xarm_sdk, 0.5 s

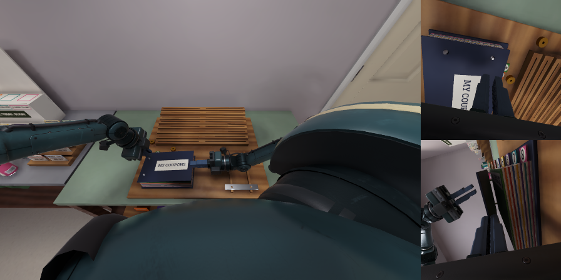R 398 -173 85, 58 81 -7, -4 -5 -100, 2. L 526 -38 129, 17 -23 -96, 79 -56 27, 7. Base. Head -35 49. Camera 93 -45 610, 54 -38 -75, -58 -81 0
right.set_servo_cartesian([398.4, -173.0, 85.2, -94.0, 0.1, -35.6])
right.set_gripper_position(18)
left.set_servo_cartesian([526.3, -38.2, 128.9, 164.4, 5.1, 53.4])
left.set_gripper_position(54)
base.move(0.0, 0.0, 0.0)
head.move(-35.5, 48.8)

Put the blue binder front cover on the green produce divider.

right.set_servo_cartesian([398.6, -171.8, 81.4, -93.8, 0.1, -35.7])
right.set_gripper_position(0)
left.set_servo_cartesian([526.3, -38.3, 128.9, 164.4, 5.1, 53.4])
left.set_gripper_position(66)
